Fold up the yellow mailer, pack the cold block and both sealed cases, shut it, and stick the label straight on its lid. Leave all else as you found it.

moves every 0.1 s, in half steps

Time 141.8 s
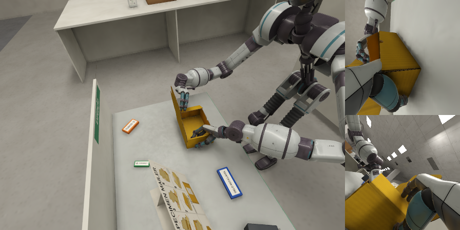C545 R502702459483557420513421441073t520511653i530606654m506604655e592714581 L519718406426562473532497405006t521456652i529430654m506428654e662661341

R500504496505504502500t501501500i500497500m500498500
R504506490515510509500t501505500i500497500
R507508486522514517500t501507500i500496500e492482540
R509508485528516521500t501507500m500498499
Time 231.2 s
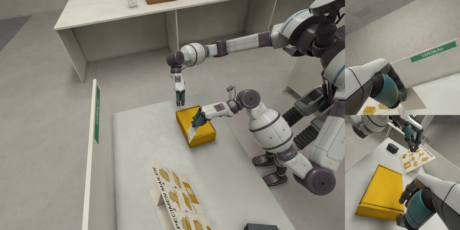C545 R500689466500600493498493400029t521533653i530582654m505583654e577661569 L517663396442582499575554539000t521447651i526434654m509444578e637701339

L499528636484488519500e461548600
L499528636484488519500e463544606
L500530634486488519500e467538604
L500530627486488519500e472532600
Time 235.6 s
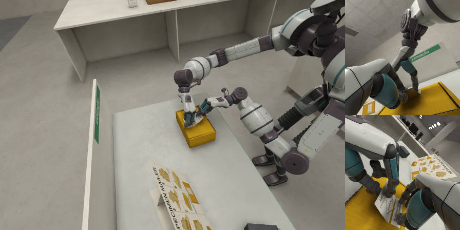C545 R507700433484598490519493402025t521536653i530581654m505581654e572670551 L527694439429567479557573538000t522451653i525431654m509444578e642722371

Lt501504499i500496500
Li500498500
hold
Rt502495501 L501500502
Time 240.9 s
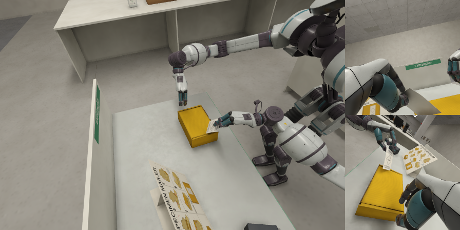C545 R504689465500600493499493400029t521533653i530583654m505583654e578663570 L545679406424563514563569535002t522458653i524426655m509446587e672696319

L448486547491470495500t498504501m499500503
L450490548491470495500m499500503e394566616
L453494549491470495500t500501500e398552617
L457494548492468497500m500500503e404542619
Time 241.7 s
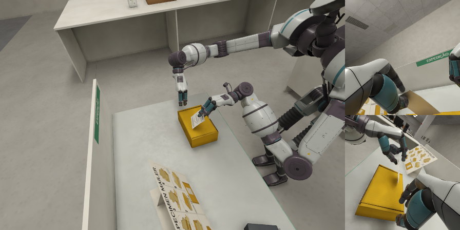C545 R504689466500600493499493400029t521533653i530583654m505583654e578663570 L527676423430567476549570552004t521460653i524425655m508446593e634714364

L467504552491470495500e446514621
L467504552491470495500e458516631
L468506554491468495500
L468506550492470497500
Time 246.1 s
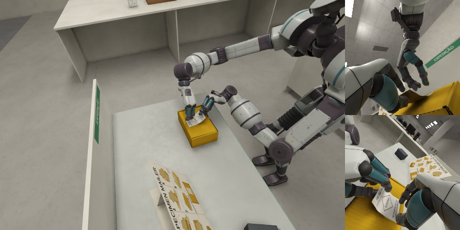C545 R510695437487599489518492402026t521535653i530582654m505582654e573668555 L530694440436546439529589536003t522459653i524425655m508446593e634723390

R506544478498496505500
R502530495
R500518500 Lt499500500
R500524500
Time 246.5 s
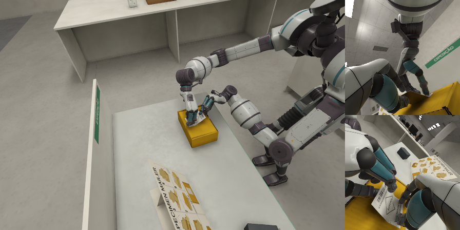C545 R511700434484598489520492402026t521535653i530582654m505582654e574671553 L531693441436546439529589536004t522460653i524425655m508446593e633723390

R497524499
hold
Rt502498501 Lt499498500
hold
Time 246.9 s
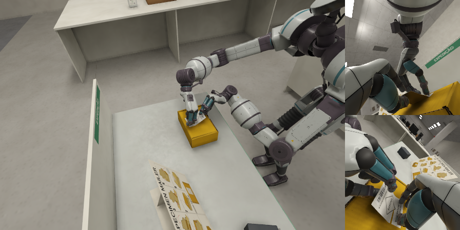C545 R511700435484598489520493402026t520536653i530582654m505582654e574671553 L531693441436546439529589536004t522460653i524425655m508446593e634723390

hold
hold
R497520499t502497501 L503504501t499501499i500498500
R497518499 L510506503i500499500
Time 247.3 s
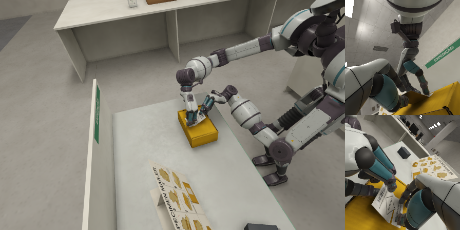C545 R511700434484598490520493402026t520535653i530582654m505582654e574671553 L531693441436546439529589536004t522460654i524425655m508446593e634723390

Rt503497502 L517506504t498502499i499497500
L523502508t498500499i500498500
L528500510t496501499i499496500
Rt500496501 L530496509e523512510
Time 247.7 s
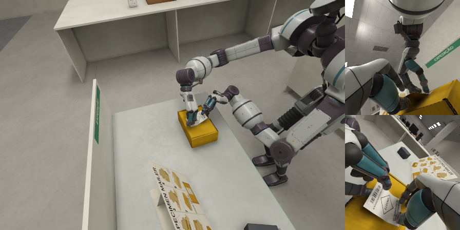C545 R511699434484598489520493402024t524537653i530582654m505582654e574671553 L535694442436546439529589536009t523464653i524422655m508446593e636724390

Rt498495501 L520496507t498500499e519510510
Lt501500500
Rt498494501
Rt498494501
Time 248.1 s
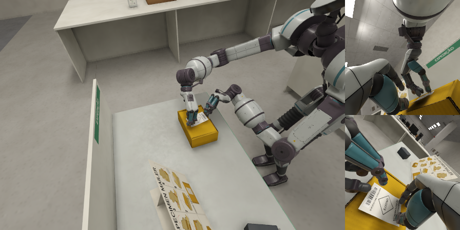C545 R511699434484598489520492402025t523536653i530582654m505582654e574671553 L538694443436546439529589536010t521464653i523420655m508446593e638725391

hold
Rt497493501
hold
Rt497493501 L496504500
hold
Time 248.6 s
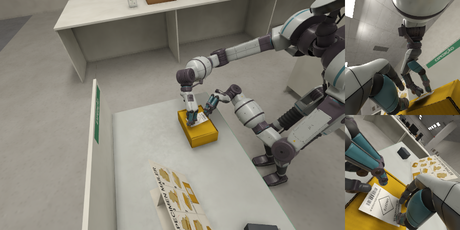C545 R511699434484598489520492402025t522536653i530582654m505582654e574671553 L538694443436546439529589536010t521464653i523420655m508446593e638725391

Rt497492501 L496504500
hold
hold
R494516502t496492501 L501498523500512500500
R494514502 L502494547500524500500
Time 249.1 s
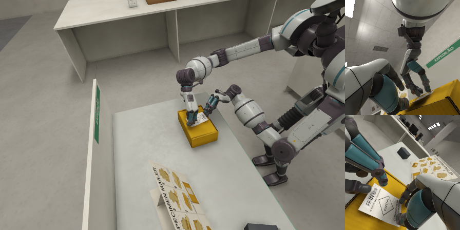C545 R511700434484598489519492402026t522535653i530582654m505582654e574671553 L537694444434546440530589535010t521464653i523420655m508446593e639725391

R494510502t496491501 L496494560500524500500
L484500556500514500500e483496522
R495508504 L470506549500506500500e474492532
L460508534
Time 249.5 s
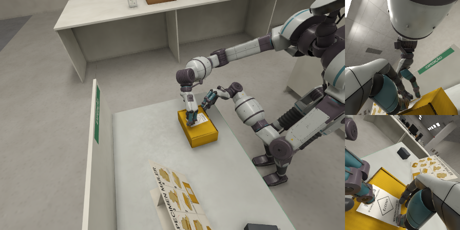C545 R511699434484598489520492402028t520533653i530582654m505582654e574671553 L535693456428546448534589531010t521464653i523420655m508446593e636725395

Rt499494501 L453510511
Rt499495501 L455510490
Rt500496501 L471508486
hold
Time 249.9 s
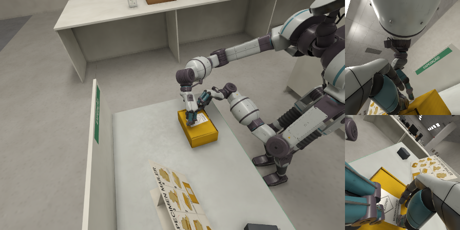C545 R511699434484598489520492402029t519532653i530582654m505582654e574671553 L527695456428546448534589531010t521464653i523420655m508446593e633723397

Rt501497501 L497502499
Rt501498501
hold
Rt502498501
R498510501
Rt502498501 L500500500
hold
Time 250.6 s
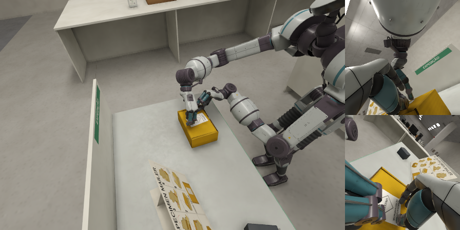C545 R510699434484598489520492402028t520533654i530582654m505582654e574671553 L527695456428546448534589531010t521464653i523420655m508446593e633723396

Rt503499500
L500502500
hold
Rt503500500
L499504498
R500512500 L500508496
R500514500 L501510493
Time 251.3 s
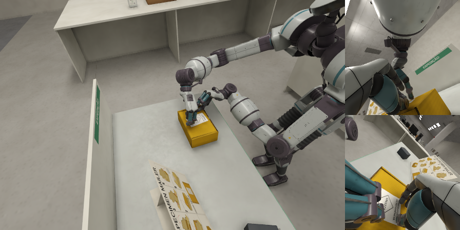C545 R510699434484598489520492402028t520533653i530582654m505582654e574671553 L527695456428546448534589531010t521464653i523420655m508446593e634724396

Rt504500500 L500508489
L501504487
Rt504501501 L501502487e500498485
L502502488
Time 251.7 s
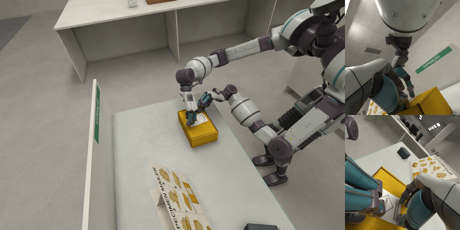C545 R510700434484598489520492402028t521534653i530582654m505582654e574671553 L528696453428546448534589531010t522463653i523420655m508446593e635724394

Rt504501501 L500502489
L501502493
L500502496
hold
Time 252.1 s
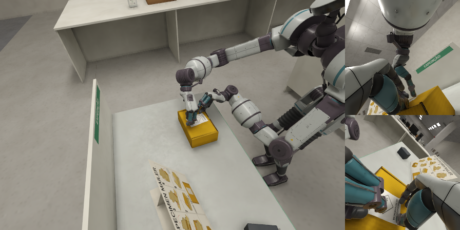C545 R510699434484598489520492402027t521534654i530582654m505582654e574671553 L528696452428546448534589531010t522463653i523420655m508446593e635724392

Rt505501500 L497502499t500501501
hold
hold
Lt500502500
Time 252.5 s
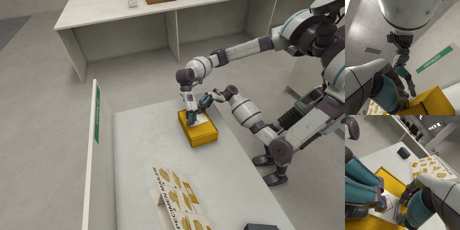C545 R510699434484598489520492402027t521534653i530582654m505582654e574671553 L528696452428546448534589531010t522463654i523420655m508446593e635724392

L498494501
Rt505501500 L499482503
L505466491502502499500i500499500
L517458467505504496500e504496466
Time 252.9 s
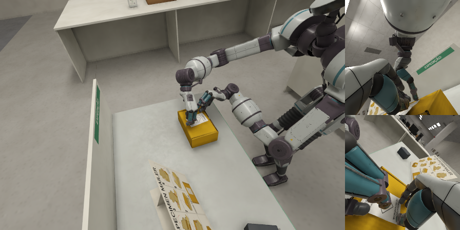C545 R510699435484598489520492402027t521535653i530582654m505582654e574671553 L529691451428546449534588532012t521465653i523420655m508446593e634724392

R502506499 L528462437509508494500t500502500i500497500e520498433
R501494497 L535474410510512492500e540498406
R498480505 L538486398513514488500t500502500i499497500e555496391
R491466521t501500500 L539488394513516488500t500502500e559490385
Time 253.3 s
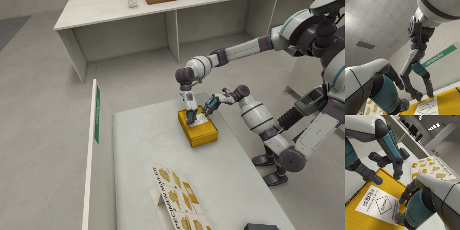C545 R510697435484598489520492402026t526535653i530582654m505582654e574671553 L536687434427555459543583535015t521467653i523417655m508446593e641723375

R486460534t497499500 L540490395515514490500t500502500i499498500e565482383
R483464539t496499500 L539490394513514490500t500503500i500497500e568474380
R486470529 L539490394513514490500e570462379
R493488516 L538492392513514488500t500504500i499496500e574452375
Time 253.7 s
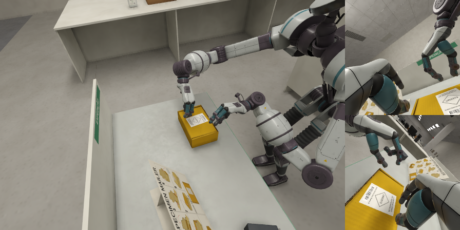C545 R507690442484598488520491402027t522535653i530582654m505582654e574667557 L544686413428564473553576537019t521470653i523414655m508446593e655718351

L531490416511512491500i499497500e561454400
L517494456
hold
hold
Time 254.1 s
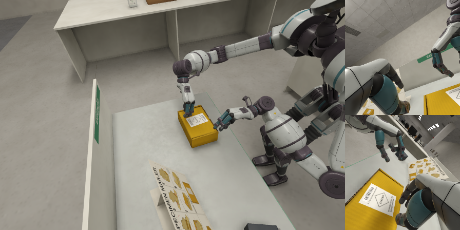C545 R507690442484598488520491402027t522535653i530582654m505582654e573667557 L548684405429567479557573538023t521472653i522412655m508446593e663712338

hold
R529506508497496497500
R560510515494494496500
R576514521491492495500
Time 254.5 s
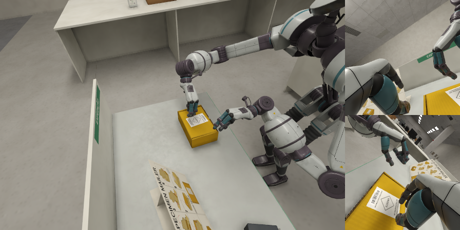C545 R514691443486598485522489403027t522535653i530582654m505582654e576669561 L548685405429567479557573538023t521472653i522412655m508446593e663712338

R574512524490492496500e537520550 L501500502
R571516521491490493500
R563520517491492493500
R548530511
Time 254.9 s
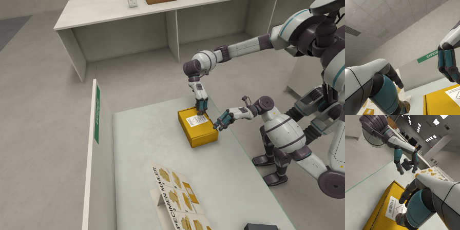C545 R528695447491597478527481405027t522534653i530582654m505582654e584673570 L548685405429567479557573538023t521472653i522412655m508446593e663712338

R529538508497498497500
R513534501
R503524497
R501512491
